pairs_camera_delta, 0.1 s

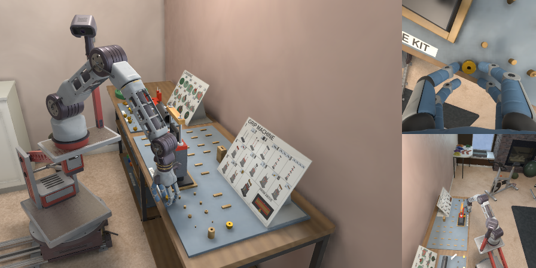R -146 266 1181, -4 90 44, 80 29 -52, 34, tips 18 -24 147, 18 25 147, -18 24 147, -18 -25 147. Base. Camera 798, 4 -90 -44

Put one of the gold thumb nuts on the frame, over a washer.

position x=+0 y=+0 z=+0 grip=-9 thumb thumb_x=+0 thumb_y=+5 thumb_z=+0 index index_x=+0 index_y=-6 index_z=+0 middle middle_x=+0 middle_y=-6 middle_z=+0 ring ring_x=+0 ring_y=+6 ring_z=+0 | base forward=+0 left=+0 turn_left=+0.0
